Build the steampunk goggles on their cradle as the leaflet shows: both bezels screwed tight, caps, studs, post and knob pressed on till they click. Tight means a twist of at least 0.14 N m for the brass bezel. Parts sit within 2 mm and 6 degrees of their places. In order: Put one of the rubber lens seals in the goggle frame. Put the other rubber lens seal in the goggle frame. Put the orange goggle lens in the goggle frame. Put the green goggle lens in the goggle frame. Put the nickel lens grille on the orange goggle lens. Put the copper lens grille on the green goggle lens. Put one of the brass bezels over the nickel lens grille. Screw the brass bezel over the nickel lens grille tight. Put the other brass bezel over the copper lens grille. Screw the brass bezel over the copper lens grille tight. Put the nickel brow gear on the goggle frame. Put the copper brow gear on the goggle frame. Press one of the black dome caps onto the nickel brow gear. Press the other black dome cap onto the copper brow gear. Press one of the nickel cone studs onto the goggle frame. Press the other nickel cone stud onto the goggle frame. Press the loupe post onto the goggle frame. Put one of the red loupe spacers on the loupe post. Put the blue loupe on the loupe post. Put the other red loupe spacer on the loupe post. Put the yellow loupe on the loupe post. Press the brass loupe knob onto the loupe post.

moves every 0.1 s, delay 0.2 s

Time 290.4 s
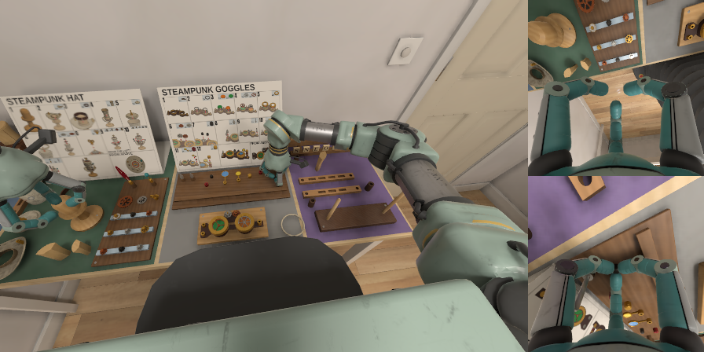C552 R511645358500600500424500435007t500489633i510506634m490506634e574577328 L397589296500600500592500540025t500520633i518490633m482490633e357546240 E492552

Rm505497495
Rm504498496
Ri496498497m504498497
R501495499
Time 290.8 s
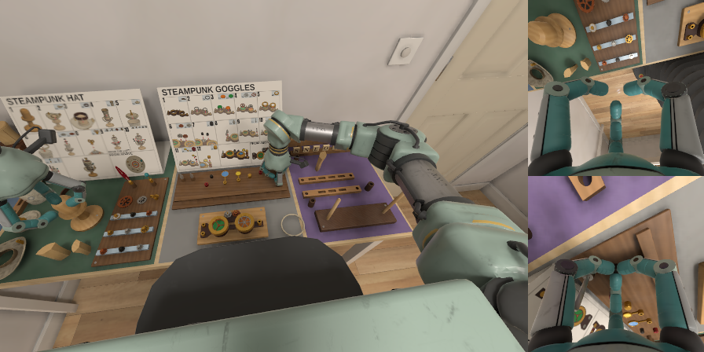C552 R511645358500600500424500435006t500489632i509505633m490505632e574577328 L397589296500600500592500540025t500520633i518490633m482490633e357546240 E492552

R501489499
R501478499
R499466497500499500500
R492460490500498500500
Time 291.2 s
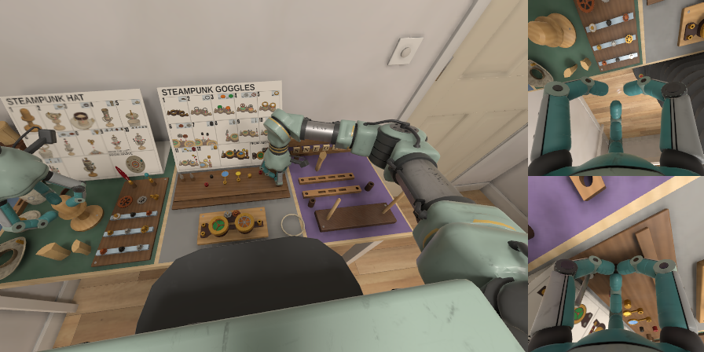C552 R511643358500600500424500435006t500489632i509505633m490506632e574576329 L397589296500600500592500540025t500520633i518490633m482490633e357546240 E492552

R479462478500496500500
R467472466500495500500
R458484457500494500500
R453493453500494500500
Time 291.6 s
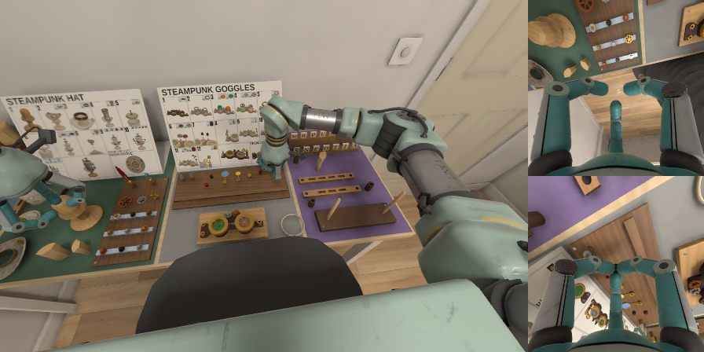C552 R507632354500600500426500433006t500489632i509505633m490506632e574569330 L397589296500600500592500540025t500520633i518490633m482490633e357546240 E492552

R452497452500494500500
R452499451499494500500
R452499451499494500500
R453499453499495500500
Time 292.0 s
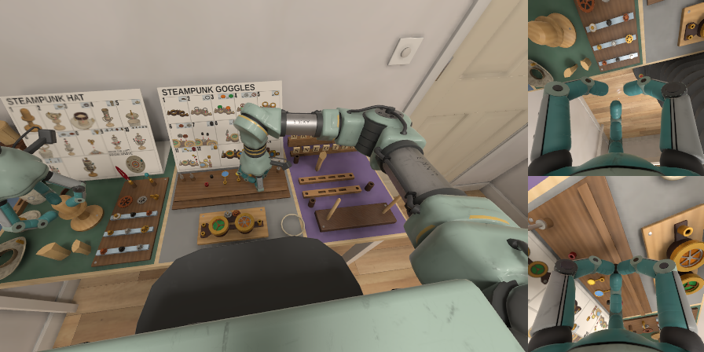C552 R492629340500600501430500428006t500489632i509505633m490506632e564569332 L397589296500600500592500540025t500520633i518490633m482490633e357546240 E492552

R456500456500495500500
R464503463500496500500
R475508473
R486509483
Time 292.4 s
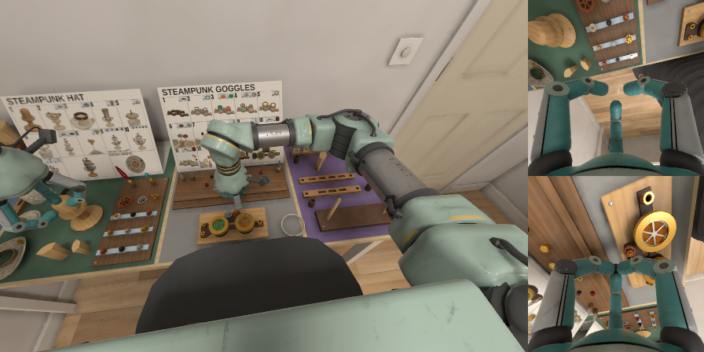C552 R477629325500600500435500424006t500489632i509505633m490506632e548571332 L397589296500600500592500540025t500520633i518490633m482490633e357546240 E492552

R494506492500499501500
hold
hold
hold
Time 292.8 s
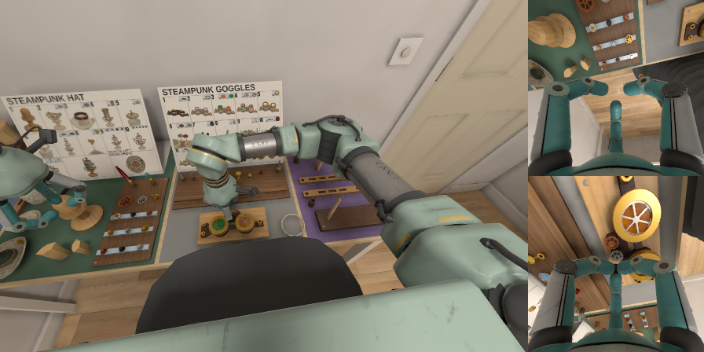C552 R471632319500600500436500423006t500489632i509505633m490506632e541573331 L397589296500600500592500540025t500520633i518490633m482490633e357546240 E492552

hold
R501506498
R501513497
R502518497m504499498
R502517498
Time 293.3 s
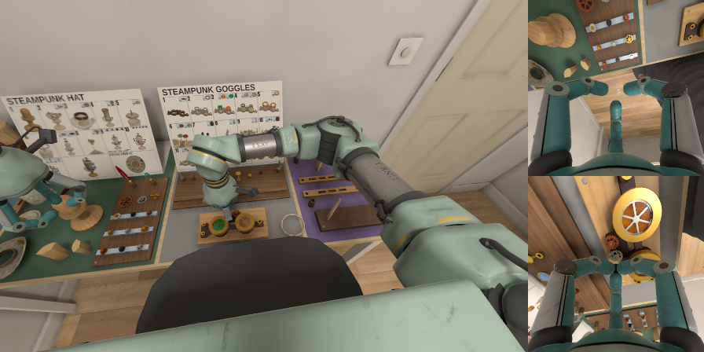C552 R471634319500600500437500423006t500489632i509505633m490506632e541575330 L397589296500600500592500540025t500520633i518490633m482490633e357546240 E492552

R502514499i496497497
R501512500
R501508499
R501507499t500503498i495497497m505497497
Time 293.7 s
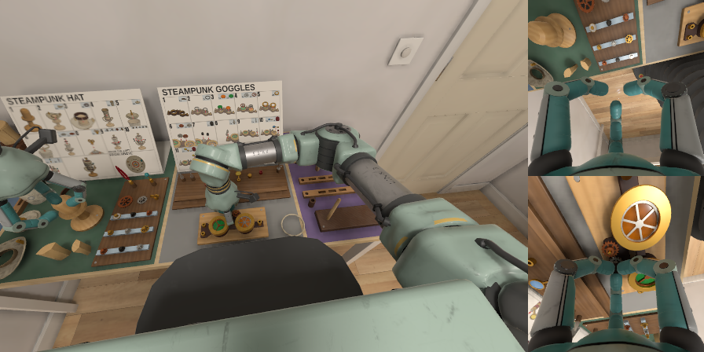C552 R471638319500600500436500423006t500489632i509505632m490506632e541577330 L397589296500600500592500540025t500520633i518490633m482490633e357546240 E492552

hold
Rt500505497i493497496m506497496
hold
Rt500506497i492497495m507496495
R501503499
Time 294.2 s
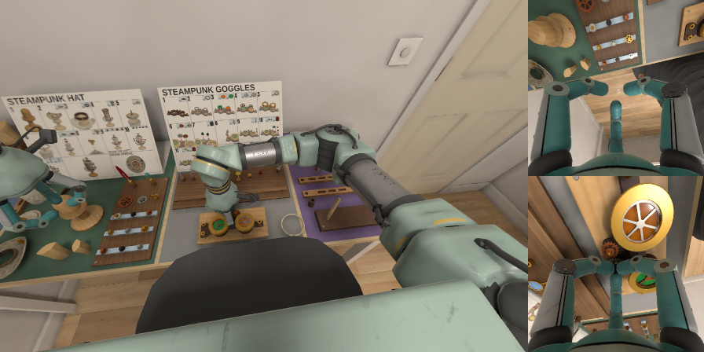C552 R471639319499600500437499423007t500489631i510504631m490506631e541578330 L397589296500600500592500540025t500520633i518490633m482490633e357546241 E492552

R501498499t500507497i491496495m509495495
R501496499t500507496i490496494m509494494
R501496498t500508496i489495493m510494493
Rt500508495i488494492m511493492
Rt500508494i488494491m512493491
Rt500509494i487494490m512492490
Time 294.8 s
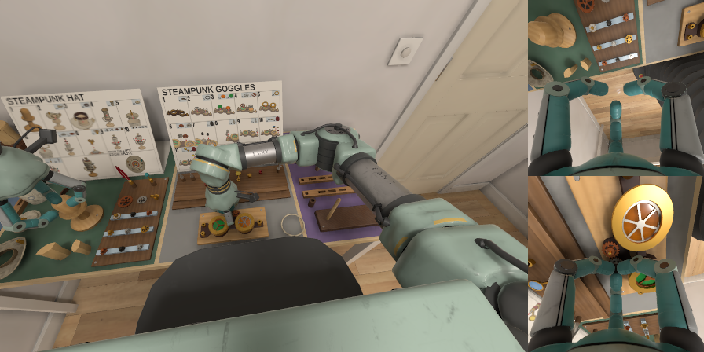C552 R471639319500600500437500423006t500489632i510505632m490506632e541578329 L397589296500600500592500540025t500520633i518490633m482490633e357546240 E492552

hold
Rt500510493i486493489m513491489
R501500499i485493488m514491488
R501501499t500511492i484493487m515491487
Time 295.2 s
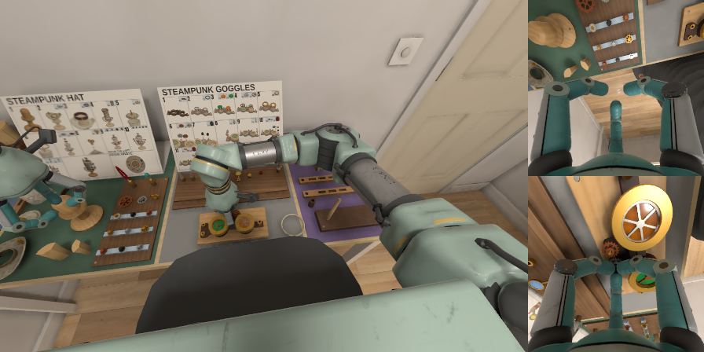C552 R471638319500600500437500423006t500489632i510505632m490506632e541578330 L397589296500600500592500540025t500520633i518490633m482490633e357546240 E492552

hold
Rt500512491i483492486m516490486
hold
Rt500513490i482491484m517489484
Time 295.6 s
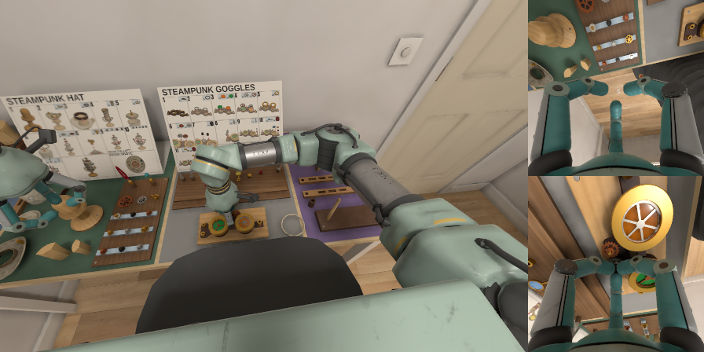C552 R471639319500600500437500423006t500489632i510505632m490506632e541578330 L397589296500600500592500540025t500520633i518490633m482490633e357546240 E492552

hold
Rt500514489i481491483m518489483
Rt500507495i490495492m510494492 L504498502t500498499i498501499m501501499
Rt500499500i499500500m501500500 L508498507t500495497i494503497m505503497
R501495499t500498500i501501500m499501500 L516501517500504500500t500498499i498501499m502501499
R501487499t500497500i503502500m497502500 L526506529500511500500t500496498i495503497m506503497
R501474499t500497500i504502500m497502500 L535511540500520500500t500501501i500500501m500500501
R501458500t500497500i504502500 L542514547500527500500t500497499i496502498m504502498
